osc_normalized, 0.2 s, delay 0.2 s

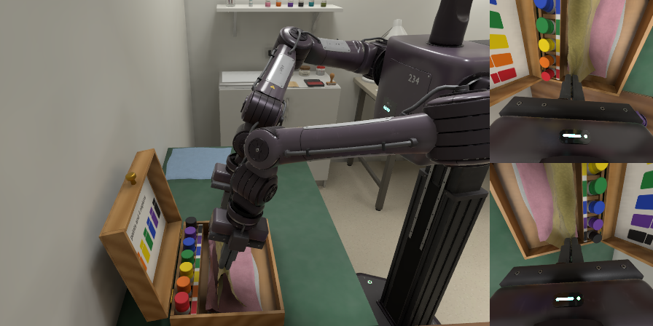R 598 30 137, 28 -4 -96, 95 -16 28, 2. L 626 208 138, 28 -5 -96, -95 15 -28, 2. Base. Camera 697 724 681, -18 -85 -50, -98 21 1

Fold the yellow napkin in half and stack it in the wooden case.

[0.056, -0.009, 0.111, -0.010, -0.055, 0.001, 1.00, 0.053, -0.008, 0.111, -0.017, -0.048, -0.001, 1.00, 0.000, 0.000, 0.000]
